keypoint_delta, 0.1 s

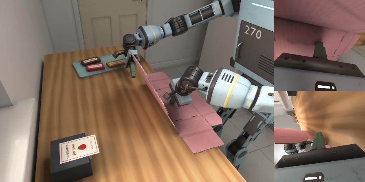R -12 520 835, 13 51 -85, -22 85 48, 0. L 170 557 669, -16 89 43, -30 -46 83, 0. Base. Camera 1434, 1 60 80, 100 -1 0

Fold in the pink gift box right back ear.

R498511487508511507511518515 L499508501501499502503503494 B500500500
